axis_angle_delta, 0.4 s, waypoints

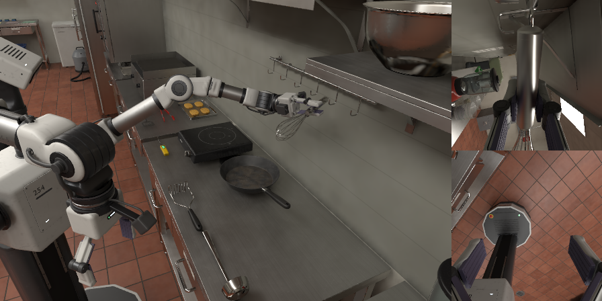R 564 -247 413, 0 0 -100, 0 -100 0, 96. L 833 425 479, 87 -45 19, -24 -5 97, 18. Camera 884 -519 851, -31 81 -51, 93 36 1

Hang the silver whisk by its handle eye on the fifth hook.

right position: 0.0 0.0 0.0; rotation: 0.84 -0.55 -0.02 0.1
left position: 0.8 0.8 -0.1; rotation: 0.48 -0.68 -0.55 0.2; gripper: 0.0
